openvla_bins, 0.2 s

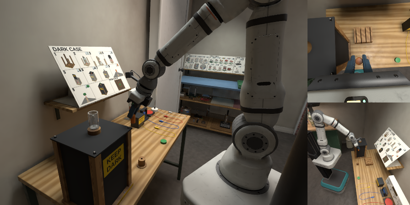R -93 49 685, -42 77 48, 42 -30 86, 20. Base. Camera 586, 4 -94 -34

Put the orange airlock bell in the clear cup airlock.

109 102 96 127 113 123 21 128 128 128
